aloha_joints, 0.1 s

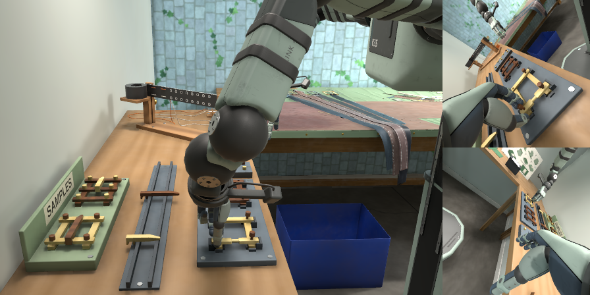R joints 104 77 46 131 31 2 -115, 328 -208 68, -1 0 -100, 36 93 -1, 81, tips 13 -10 103, 18 89 104, 3 90 105, -11 90 102. L joints 104 19 -25 79 -63 -24 -83, 462 285 38, 1 -1 -100, -8 100 -1, 18, tips 13 -25 105, 19 -55 105, 6 -57 106, -8 -34 56. Torso joints 818. Base. Camera 440 859 399, 3 -94 -34, -100 -3 1
[1.815, 0.323, -0.434, 1.376, -1.098, -0.422, -1.446, 0.23, 0.013, -0.025, 0.105, 0.019, -0.055, 0.105, 0.006, -0.057, 0.106, -0.008, -0.034, 0.056, 1.824, 1.339, 0.804, 2.290, 0.533, 0.030, -2.009, 1.00, 0.013, -0.010, 0.103, 0.018, 0.089, 0.104, 0.003, 0.090, 0.105, -0.011, 0.090, 0.102, 0.818, 0.000, 0.000, 0.000]

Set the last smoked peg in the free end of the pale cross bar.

[1.854, 0.304, -0.449, 1.418, -1.100, -0.420, -1.446, 0.21, 0.013, -0.025, 0.105, 0.020, -0.054, 0.106, 0.006, -0.055, 0.105, -0.008, -0.034, 0.055, 1.823, 1.339, 0.803, 2.290, 0.532, 0.030, -2.010, 1.00, 0.013, -0.010, 0.103, 0.018, 0.089, 0.104, 0.003, 0.090, 0.105, -0.011, 0.090, 0.102, 0.818, 0.000, 0.000, 0.000]
